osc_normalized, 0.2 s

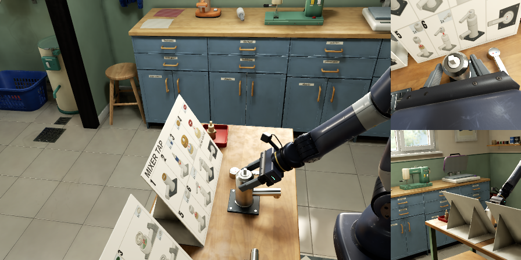R 447 -130 907, 77 -10 -62, -13 -99 0, 69. Camera 501 655 1649, 9 -81 -58, -100 -7 -6

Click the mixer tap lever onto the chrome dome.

[0.002, 0.000, 0.023, 0.000, 0.000, 0.000, -0.25]
